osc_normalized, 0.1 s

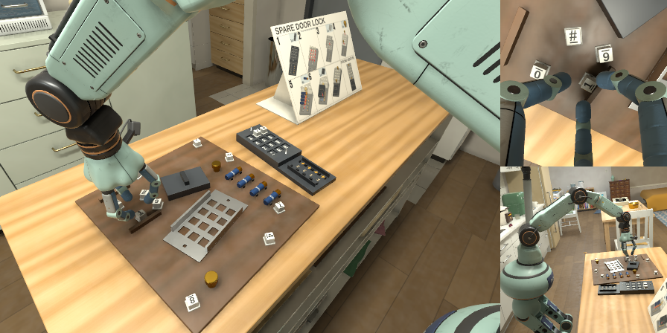R 571 168 52, 6 -15 -99, -99 -11 -4, 32, tips 0 -24 146, 21 12 147, -21 12 147. Base. Camera 148 299 467, 52 -57 -63, -72 -70 4

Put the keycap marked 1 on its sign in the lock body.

[0.005, -0.001, -0.043, 0.001, 0.000, -0.015, 0.54, 0.000, 0.000, 0.000, 0.000, 0.000, 0.000, 0.000, 0.000, 0.000, 0.000, 0.000, 0.000]
